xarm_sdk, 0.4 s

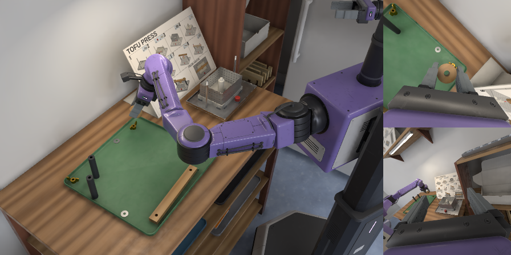R 404 -208 378, 60 80 -7, 78 -60 -18, 94. L 515 565 129, 23 41 -89, 87 -49 0, 43. Base. Camera -496 879 1055, 63 -34 -70, -47 -88 0
right.set_servo_cartesian([403.9, -208.0, 377.9, -111.8, -79.1, -15.3])
right.set_gripper_position(850)
left.set_servo_cartesian([514.5, 564.6, 129.2, -179.8, -27.7, 60.4])
left.set_gripper_position(388)
base.move(0.0, 0.0, 0.0)

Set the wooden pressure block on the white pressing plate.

right.set_servo_cartesian([403.8, -208.1, 378.4, -111.8, -79.1, -15.3])
left.set_servo_cartesian([546.7, 452.4, 142.1, -180.1, -27.4, 44.4])
left.set_gripper_position(298)
